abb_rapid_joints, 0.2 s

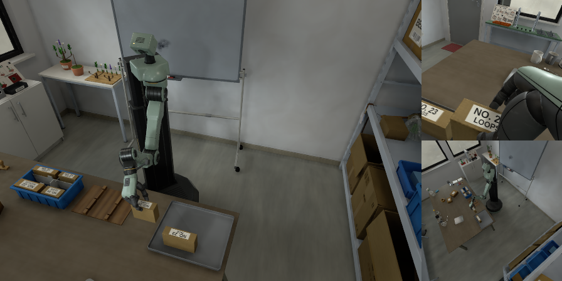R joints 40 31 109 15 -98 24, 622 -329 244, 32 29 -90, 68 -74 0, 28, tips 19 24 148, 20 87 150, 8 54 76, -13 52 67. Torso joints 572. Base. Camera 1523 -495 1334, -67 42 -62, 52 85 2
MoveAbsJ [40.3,30.7,109.3,15.4,-97.9,23.7], vmax, fine, tool0;
g_MoveTo 27.6;
Set_thumb [19.4,23.7,148.5];
Set_index [19.7,86.5,149.9];
Set_middle [8.1,54.2,75.9];
Set_ring [-13.4,52.2,67.5];
Set_torso [572.0];
Set_base [0.0,0.0,0.0];

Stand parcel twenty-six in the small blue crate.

MoveAbsJ [46.5,29.8,111.5,19.7,-100.7,20.3], vmax, fine, tool0;
g_MoveTo 12.2;
Set_thumb [20.6,39.3,145.7];
Set_index [21.7,71.0,147.0];
Set_middle [8.2,53.4,76.6];
Set_base [0.2,0.0,0.0];
